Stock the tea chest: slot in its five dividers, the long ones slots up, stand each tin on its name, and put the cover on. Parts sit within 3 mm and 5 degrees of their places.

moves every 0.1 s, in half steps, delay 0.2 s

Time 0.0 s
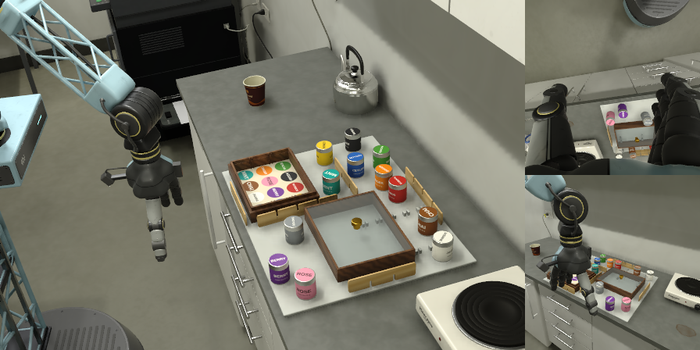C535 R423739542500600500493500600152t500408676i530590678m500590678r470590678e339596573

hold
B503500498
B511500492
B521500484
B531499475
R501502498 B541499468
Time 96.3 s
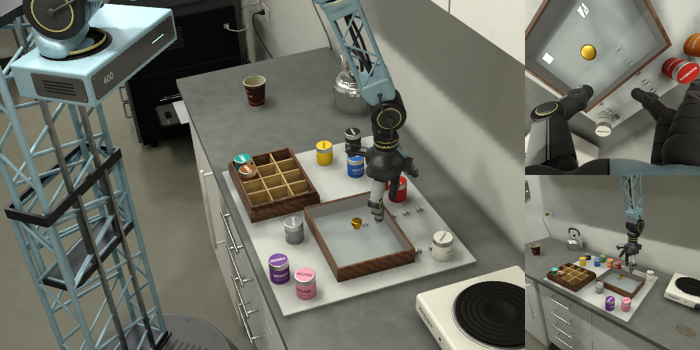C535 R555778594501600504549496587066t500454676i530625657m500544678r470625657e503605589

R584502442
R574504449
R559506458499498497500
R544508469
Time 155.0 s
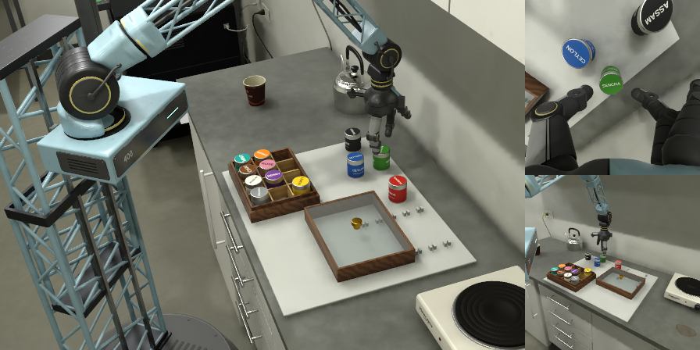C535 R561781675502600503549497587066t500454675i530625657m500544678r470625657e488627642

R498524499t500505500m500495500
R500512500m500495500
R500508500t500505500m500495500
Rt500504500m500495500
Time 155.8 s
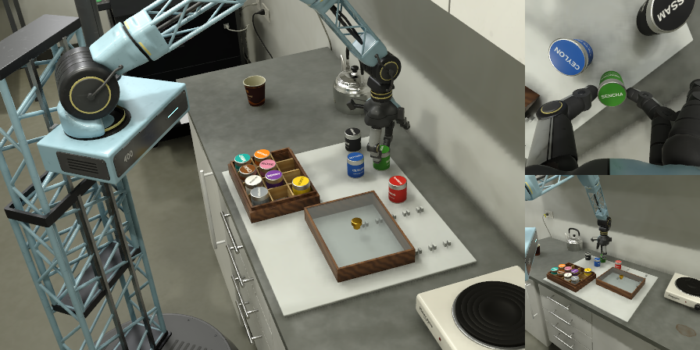C535 R561790675502600503548497587047t500463676i530625657m500533678r470625657e491633643

R498490499t500515496m500478493r500493506
R500476500i500492506r500492506
R500458500t500515496i500492506m500478493r500492506
R498442499i500492506r500492506
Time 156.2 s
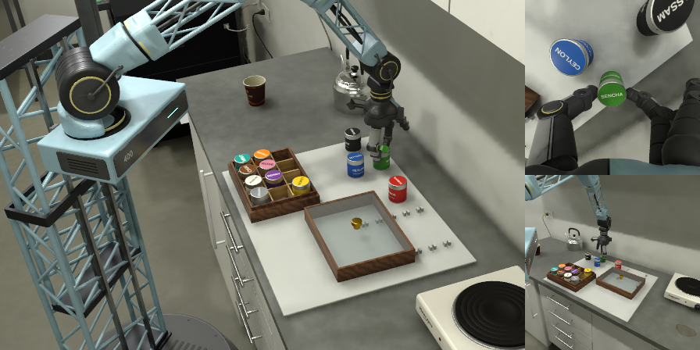C535 R561789675502600503548497587044t500464676i530619661m500531678r470621661e490633642

R487428501i500492505r500492505
R469426502i500492505r500492505
R439444506i500492505r500492505
R414466509i500492505r500492505e452436514
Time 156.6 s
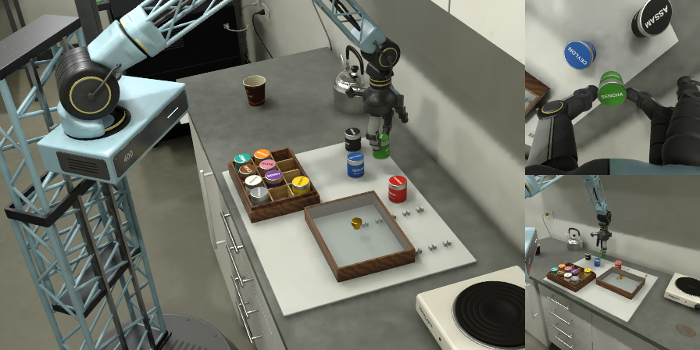C535 R560778675502600503548496587043t500464675i530610668m500531677r470611668e487624641

R400484509i500492504r500492504
R398494510
R398500510
R398500510i500496501r500496502
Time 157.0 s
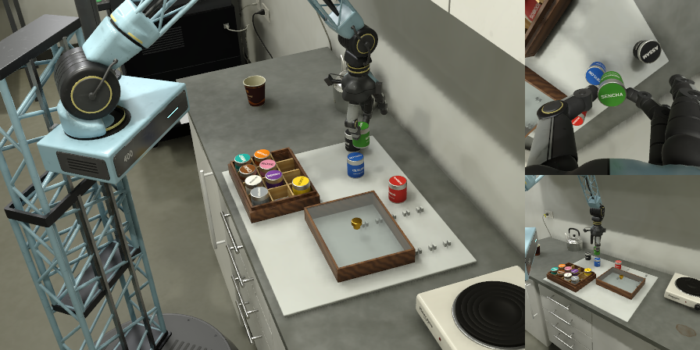C535 R544769677502600503548496587043t500464675i530601674m500531677r470601674e477610643

R398498510
R398498510
R398500509
R400500509
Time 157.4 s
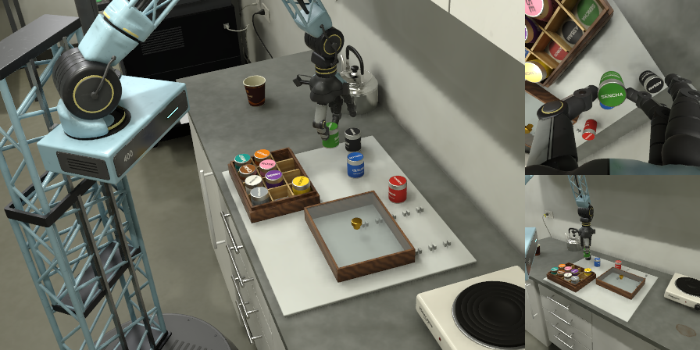C535 R522769679502600503548496587043t500464675i530595676m500531677r470596676e468601647

R405500509
R416498508
R432500506
R450500505
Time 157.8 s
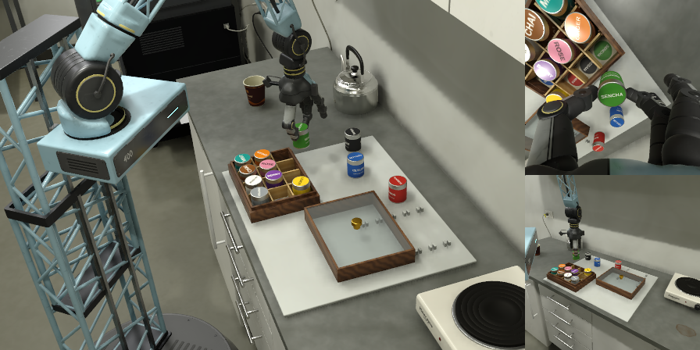C535 R500769682502600503548496587043t500464675i530594676m500531677r470594677e459595652

R468502504
R482502501
hold
hold
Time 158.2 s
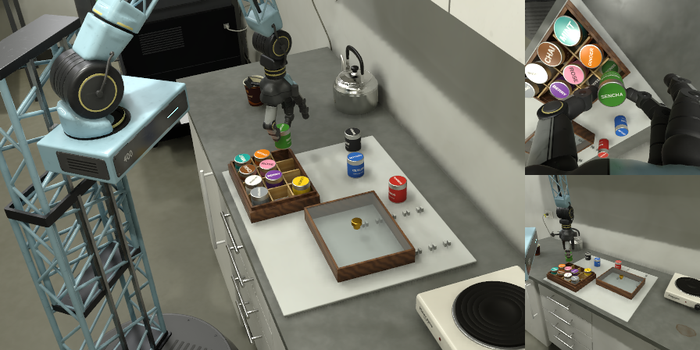C535 R489770683502600503548496587043t500464675i530594676m500531677r470594677e454593655

hold
hold
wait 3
R498512499
R496528500501500503500
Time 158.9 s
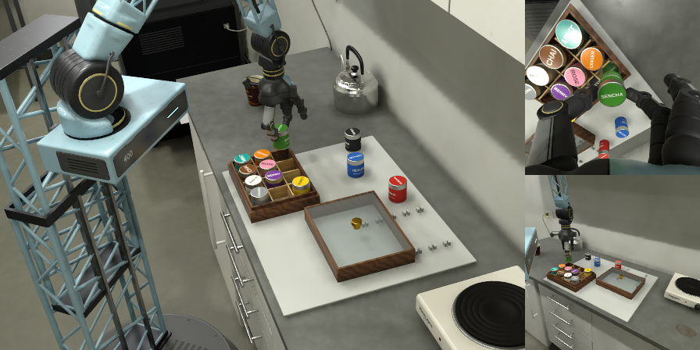C535 R488770683502600503548497587043t500464675i530594676m500531677r470594677e454593655

R496546500
R500554500
R500554500
R500546500
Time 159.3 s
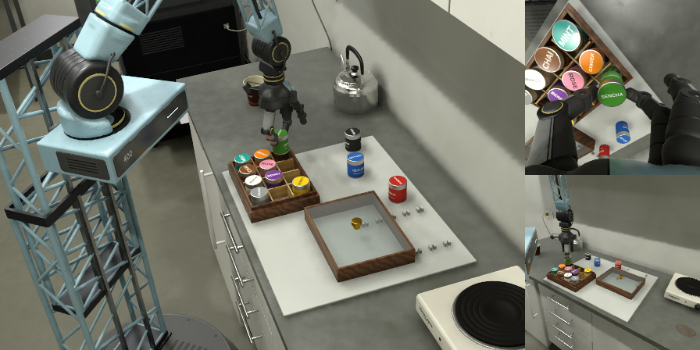C535 R487775683500600503548497587043t500464675i530594676m500531677r470594677e458597656

R499534497
R498522499
R500510500
hold
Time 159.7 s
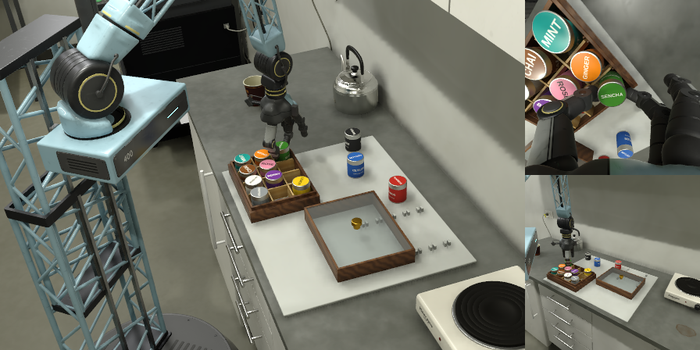C535 R487786683500600503548497587043t500464675i530594676m500531677r470594677e464605660

hold
hold
hold
R500500500t500511498m500484496
R498502499t500504499m500494499
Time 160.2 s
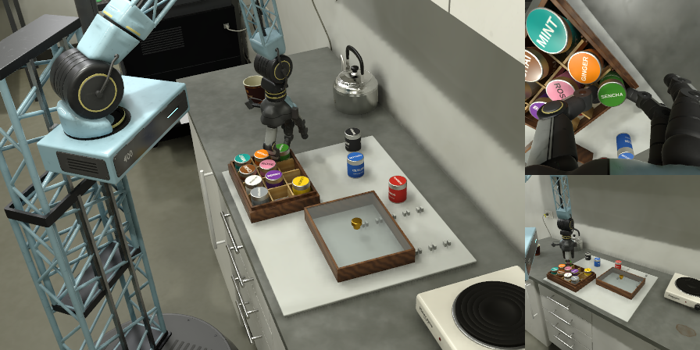C535 R487787683500600503548497587043t500464675i530594676m500531677r470594677e464606661

Rt500499500m500501500
hold
Rt500499500
R500498500t500499500m500500499
R500488500t500497500i500504498m500503500r500504498
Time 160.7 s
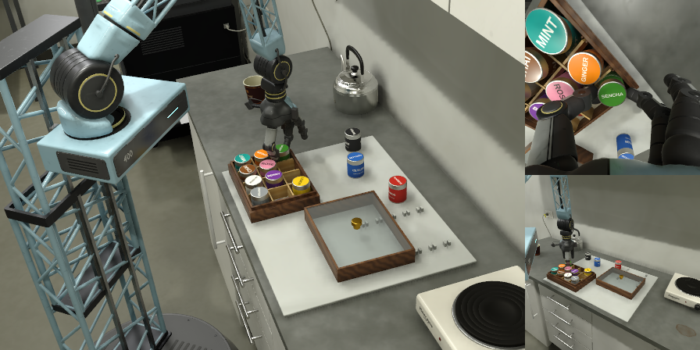C535 R487787683500600503548497587046t500463676i530594676m500533678r470594677e464607661

R503478499t500492500i500512494m500508500r500513493
R508466497t500489500i500516491m500511500r500517491
R518458493500502500500t500493500i500520488m500508500r500516490
R544464488500504500500t500497500r500516489
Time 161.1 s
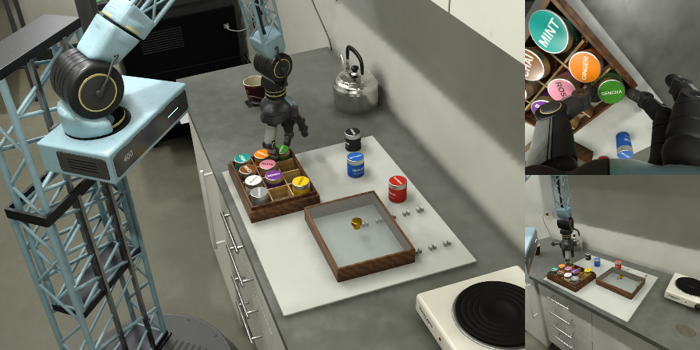C535 R487786683500600504548497587050t500461676i530596675m500535678r470596676e463605660

R569480482500504500500i500510493r500513490
R588492477500506500500i500508494r500510492e528510471
R592496474500508500500i500507495
R591498476501506498500
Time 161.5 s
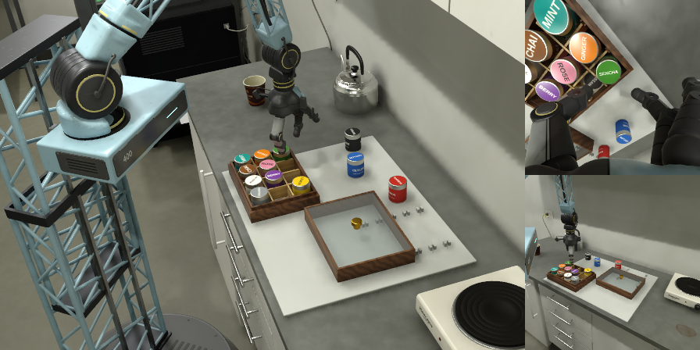C535 R496778681501600504550496586067t500454676i530617662m500544678r470620661e464601654

R594500475501506498500
R594500473501508498500r500501499
R592500474499508497500
R584502477499506497500
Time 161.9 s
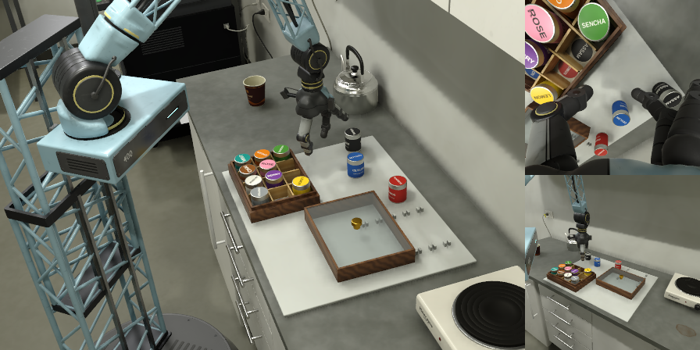C535 R514778676501600504554496584067t500454676i530625657m500544678r470624658e471605647

R576504480501504498500
R559508484500504500500
R545508487
R525508493501502498500r500502498
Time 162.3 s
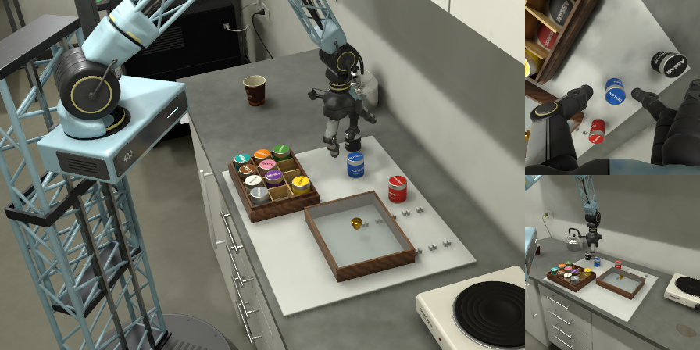C535 R535778670502600503558496581067t500454676i530624657m500544678r470623658e478611642

R512508497
hold
hold
hold
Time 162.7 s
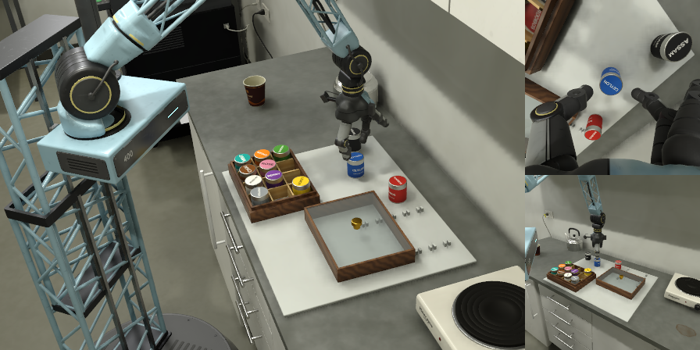C535 R541780668502600503560496580067t500454676i530624657m500544678r470623658e481615640

hold
hold
R500516500t500503500m500497500r500502498
R501534498498502499500t500505500m500495500
R499542497
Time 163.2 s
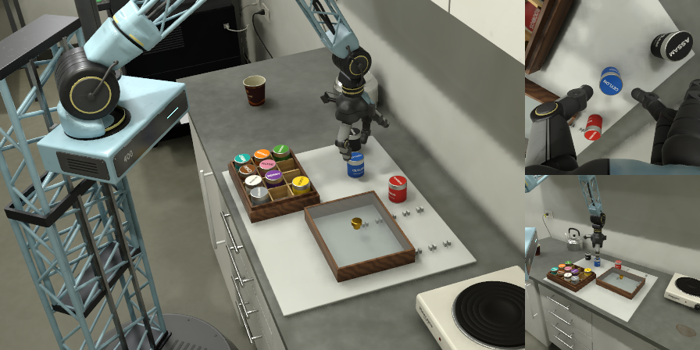C535 R541780668502600503560496580067t500454676i530624657m500544678r470623659e481615640

R500534500500500500500t500505500m500496500
R498524499t500505500m500495500
R501514498t500505500
R500506500t500505500m500496500
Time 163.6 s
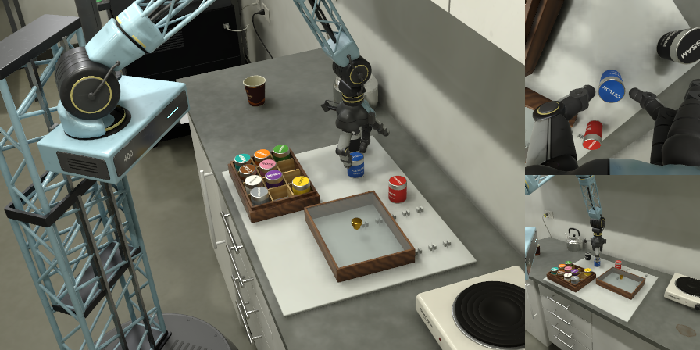C535 R541788668502600503560497580058t500458676i530624657m500539678r470622659e484620642

R500502500t500505500m500496500
Rt500499500m500496500
Rt500499500m500496500
Rt500505499i500499501m500493499r500502498
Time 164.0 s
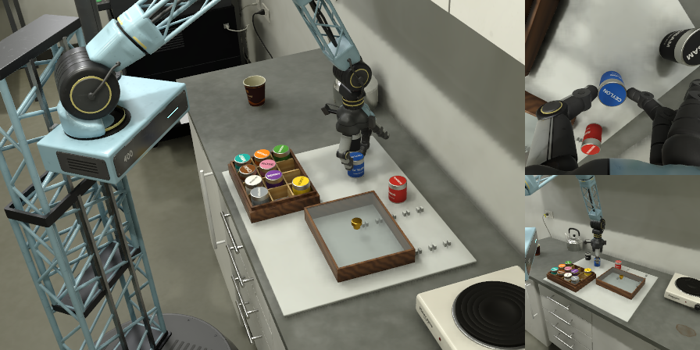C535 R541790668502600503560497580048t500463676i530624657m500535678r470622659e485622642

Rt500512497i500496504m500486496r500498502
R498490499t500517496i500492507m500480494r500494505
R498476499i500491507r500492506
R500456500t500516496i500492506m500479494r500492506
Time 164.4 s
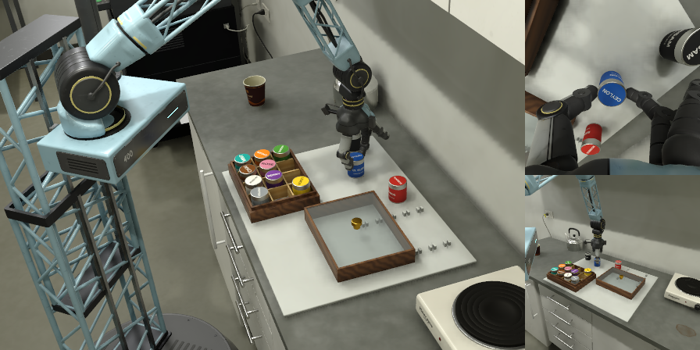C535 R541790668502600503560496580045t500464676i530623658m500532678r470621660e485622642

R498440499i500492506r500494504
R486428492i500492505r500498501
R470426483500498500500i500492505e460436487
R446444468500496500500
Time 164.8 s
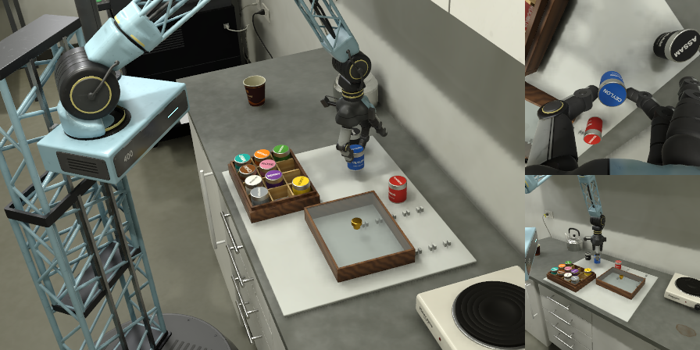C535 R541782668503600503560496580044t500465675i530613666m500532678r470608670e482615641

R424468454499494502500i500493504r500504497
R412486447499494502500
R410494446499494502500i500494503
R407498447499494502500
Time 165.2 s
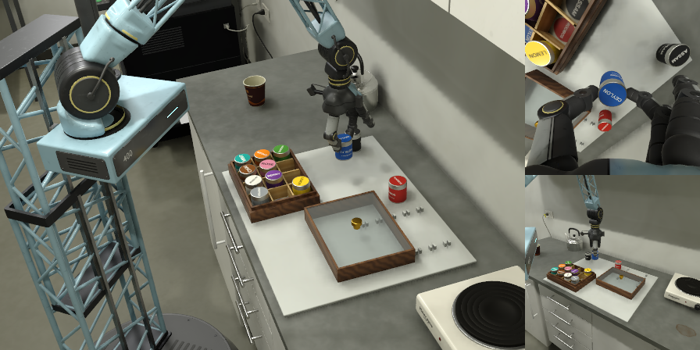C535 R530770662503600503558496582044t500465675i530605672m500532678r470603673e473602637

R410500446499494502500i500497501
R410500446499494502500i500497501
R409498448499494502500i500496501
R417498451499494502500
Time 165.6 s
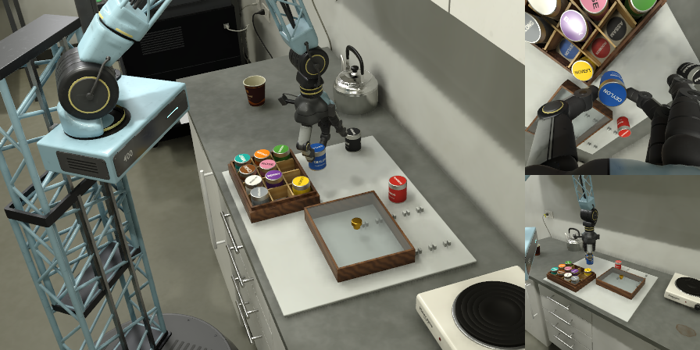C535 R510769650502600503554496584044t500465675i530598675m500532678r470602674e467594631

R426500455
R441502464499496502500
R455502474
R472502484500498500500
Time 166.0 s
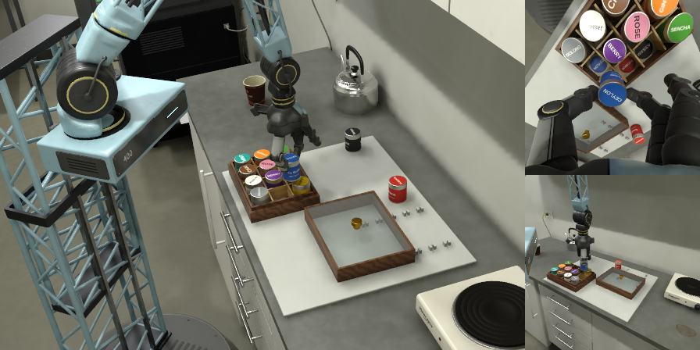C535 R492769640502600503551496586044t500465675i530594676m500532678r470602674e463589626

R484502491
R493500495499500502500
hold
hold
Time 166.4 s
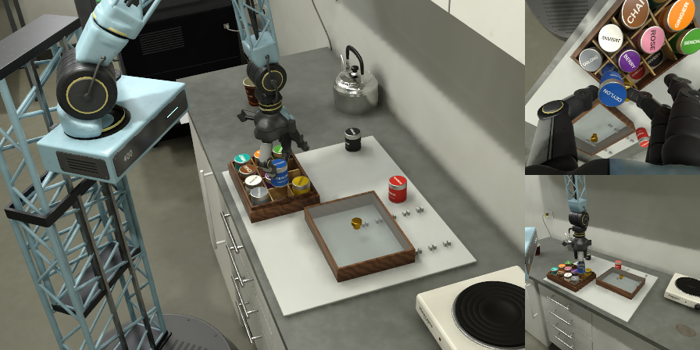C535 R486770636502600503549496587044t500465675i530594676m500532678r470602674e462588624

hold
hold
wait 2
R501514498502500501500
R502530496
